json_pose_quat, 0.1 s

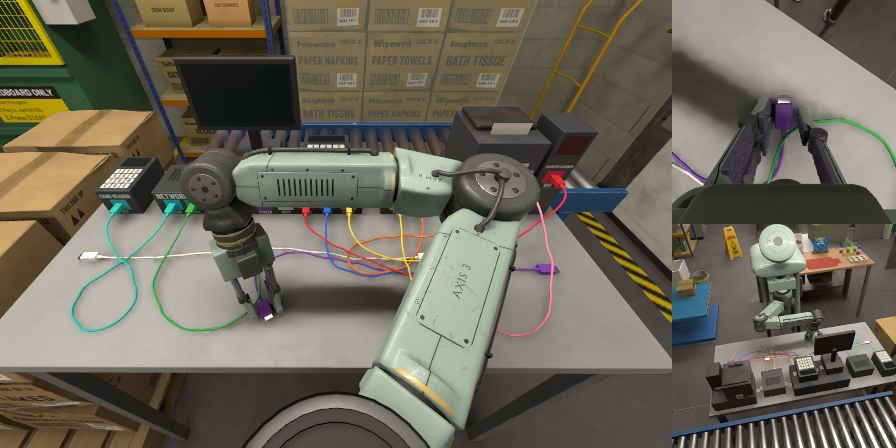R 504 134 24, -23 -13 -97, -51 86 0, 30. Base. Head 0 45. Camera 237 0 496, 71 0 -71, 0 -100 0
{"arm": {"position": [0.504, 0.134, 0.024], "rotation": [0.128, 0.262, -0.956, 0.034], "gripper": 0.030}, "base": [0.000, 0.000, 0.000], "head": [0.000, 0.785]}

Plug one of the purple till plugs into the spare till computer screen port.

{"arm": {"position": [0.513, 0.139, 0.024], "rotation": [0.127, 0.262, -0.956, 0.035]}}
